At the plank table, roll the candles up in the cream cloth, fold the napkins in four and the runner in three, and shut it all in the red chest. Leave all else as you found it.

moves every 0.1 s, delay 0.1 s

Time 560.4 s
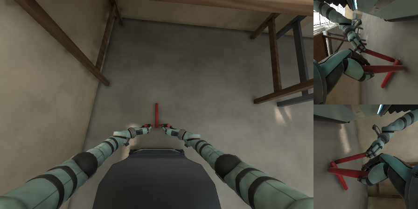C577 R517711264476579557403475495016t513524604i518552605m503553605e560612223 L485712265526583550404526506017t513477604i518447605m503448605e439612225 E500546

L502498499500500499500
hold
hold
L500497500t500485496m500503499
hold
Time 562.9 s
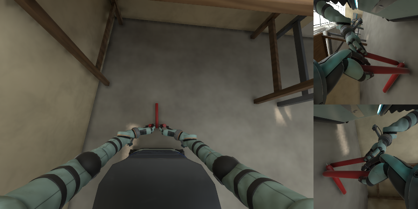C577 R512711264477579557403475495016t511524604i518552605m503555605e558612221 L490711265526583550404527506017t513477604i519447606m503447606e442612225 E500546

Rt504518494i499490497
Rt504515496i499492498m500492497
Rt503513497i499494498
Rt504515495i499492497
Rt504517494i499491496m501491496
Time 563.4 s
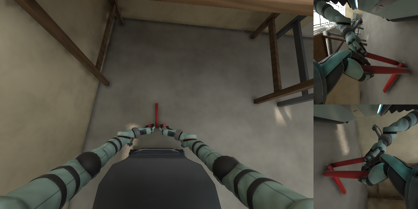C577 R512711263476579557403475495016t512524604i518552605m503554605e558612221 L490711265526583550404527506017t513477604i519447606m503447606e442612225 E500546

Rt504518494i500490497
L500496499
R500495500 L500495500
R500494500 L499494500
R500494500501500501500 L499493500
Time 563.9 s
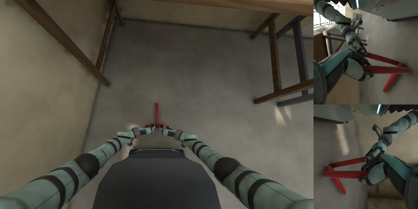C577 R512710264477579557403475495016t512525604i519552605m504554605e560612219 L490710265526583550404527506017t513477604i519447606m503447606e440612223 E500546

R500494499 L500494499
R500494500 L500494499
R500494500 L500494500
R500494500 L500494500
R500494500 L500495500
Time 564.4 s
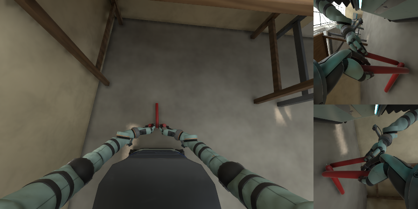C577 R512708264476579557403475495016t512525604i519552605m504554605e563612216 L490708265526583549404527506017t513477604i519447606m503447606e436612220 E500546

R500494500 L500495500
L500495500
hold
Rt505518494i498490496
hold
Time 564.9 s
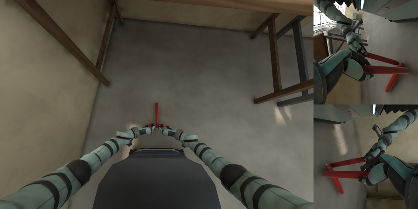C577 R512707264476579557403475495016t512524604i518552605m504554605e564612215 L490707265526583550404527506017t513477604i519447606m503447606e434612219 E500546

hold
R500495501499500500500 L500496501499500500500
R500493502 L500493502
R500491504498500501500 L500490504498500499500
R500488506497500501500 L500488506496500499500
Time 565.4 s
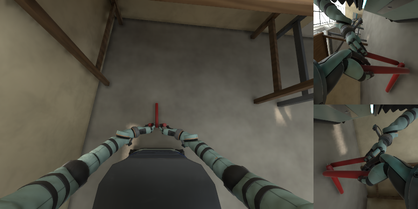C577 R512705265476580555403475495016t513525604i517552605m504554605e567612214 L490705266526584548404527506017t513477604i519447606m503447606e431612219 E500546

R499485508496500500500 L500486509495500499500
R499483509495500500500 L500484510495500499500
R500483510495500501500 L500484511495500499500
R500483511495500501500t504515495i500492497 L500484512495500499500
R500484512495499501500t503512497i500494498m499493497 L500484512495500499500
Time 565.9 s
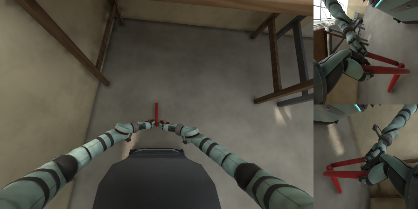C577 R512698270477585547403475498016t513525604i517552605m504554605e578610217 L490698272526588539404527503017t513476604i519447606m503447606e421609225 E500546

R500484513495499501500 L500484512495500499500
R500485512495500501500 L500485513495500499500
R499485513495500501500 L500485513495501500500i498512496m501506497
R499486514494500501500 L500485514495501500500
R500486514494500500500i499492498m501492497 L499487515495500499500
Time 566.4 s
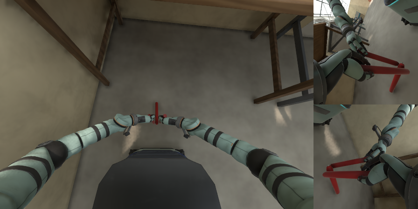C577 R512690277476589538403474501016t513524604i518552605m503554605e586606230 L490691279526592530404527500017t513477604i518447606m504447606e415604237 E500546

R500487513496500500500i499493498m501493497 L500488513495500499500
R500490511497499501500t503514496i500492497m501492496 L500489511496500499500
R500492508497499501500t503512497i500493498m500493497 L500492508497500499500
R500494505498500500500t503514496i500492497m500492496 L500494505
Rt503516495i499491497 L500496503499500500500
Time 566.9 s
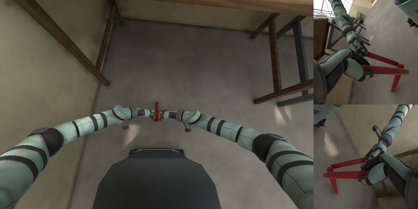C577 R512686282476592532403474502016t513524604i518552605m503554605e589601240 L490687284527593524404528498017t513477604i517447606m504448605e414600245 E500546

R500497500t503518494i499490496m501491496
hold
hold
R499498500
hold
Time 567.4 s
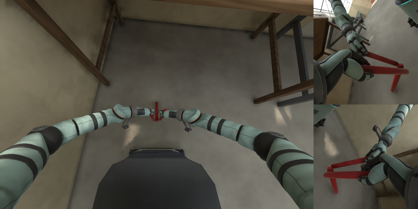C577 R512686282476592532403474502016t513524604i518552605m504554605e589601240 L490687284526594523404527498017t513477604i517447606m504448605e414600246 E500546

R500497500 L500497500
R500496502499500500500 L500496502
R500494505498500500500 L500494505499500500500
R500492507498500501500t502512497i500494498m500493497 L500492507498500500500
R500491510497500501500 L500491510497500499500
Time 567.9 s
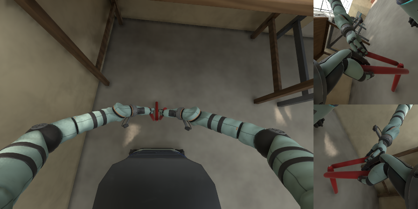C577 R512685284476592530403474503016t513524604i518552605m504554605e590599244 L490685286526594522404527498017t513477604i517447606m504448605e413598249 E500546

R500489512497500500500t502514496i499493498m500492496 L500490513497500499500
R500489514497500500500t502512497i499494498m500493497 L500489513496500500500
R500489514496500500500 L500489514496500500500
R500489514496500500500t503513497i500493498 L500490515497500499500
R499490515497500501500t503512497i500494498 L500490515497500499500
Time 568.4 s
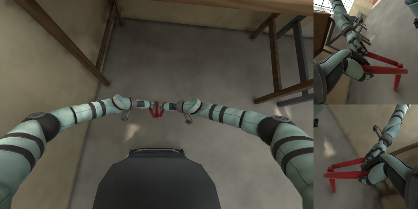C577 R512680292477594524403475504016t513524604i518552605m503554605e589593254 L490681294527595515404527496017t513477604i517447606m504448605e414594257 E500546

R499491515497500501500 L500490515496500500500
R500491515496500500500t503514496i499493498m501492497 L499491515496500500500
R500491515496500500500t503516495i499491497m501491496 L500492514497500500500
R500492513497500500500t503518494i499490497 L500493513497499500500
R500494509498500500500 L500494510
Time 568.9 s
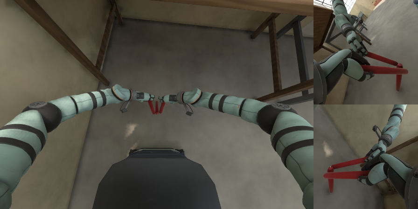C577 R512676300477596517403475506016t513524604i518552605m504554605e587589261 L490677302526596509404527494017t513477604i517447606m504448605e418590264 E500546

R500495507 L500495506499500499500
L500496503
R500497501 L500497501500500500500
hold
hold
